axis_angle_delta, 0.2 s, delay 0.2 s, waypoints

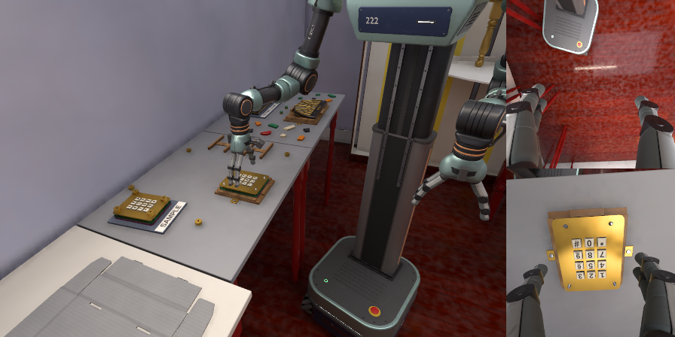R 420 -324 73, 0 0 -100, 95 31 0, 126, tips 0 -73 146, 12 72 147, -12 72 147. L 263 250 115, 0 0 -100, -21 98 0, 126, tips 0 75 145, 12 -74 147, -12 -74 147. Base. Camera 1011 319 621, -60 -60 -53, -68 73 -6

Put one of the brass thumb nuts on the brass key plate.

right position: -4.2 -0.4 0.2; rotation: 0.61 -0.70 -0.36 0.3; gripper: 10.4; thumb: 0.0 1.2 0.0; index: 0.0 -1.2 0.0; middle: 0.0 -1.2 0.0
left position: 0.0 0.0 0.0
base: 0.0 0.0 0.0
